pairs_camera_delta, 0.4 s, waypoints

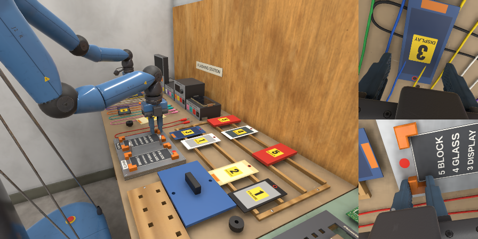R -95 42 844, 2 91 42, -91 19 -36, 23. L -319 -189 1343, 2 91 41, 61 32 -73, 78. Base. Camera 405, -2 -91 -42

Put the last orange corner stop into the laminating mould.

R: position x=+0 y=+1 z=+0 grip=+15 | L: position x=+0 y=+0 z=+0
